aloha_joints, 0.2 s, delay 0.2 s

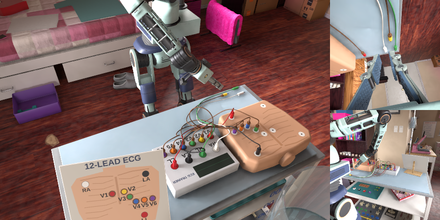R joints 59 64 49 119 -6 30 67, 413 78 124, -1 70 -71, -100 -6 -5, 21. Torso joints 422. Base. Camera 1157 -542 860, -65 31 -69, 43 90 0
[1.035, 1.118, 0.859, 2.082, -0.100, 0.525, 1.175, 0.15, 0.422, 0.000, 0.000, 0.000]

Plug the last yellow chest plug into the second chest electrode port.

[1.086, 1.345, 0.785, 2.036, -0.131, 0.494, 1.089, 0.15, 0.422, 0.000, 0.000, 0.000]
